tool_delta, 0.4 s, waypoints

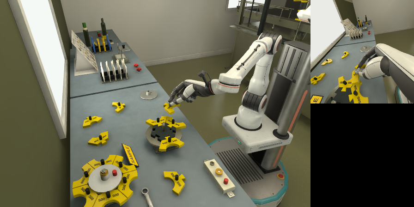R 75 559 862, -72 68 -10, -14 -1 99, 0, tips 32 53 178, 31 83 175, 8 57 91, -14 53 83, -30 53 77. Camera 700, -1 55 84, 100 3 0

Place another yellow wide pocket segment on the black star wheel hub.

R489379497524499478500t502518494i499487495m500500500r501500501l501500500
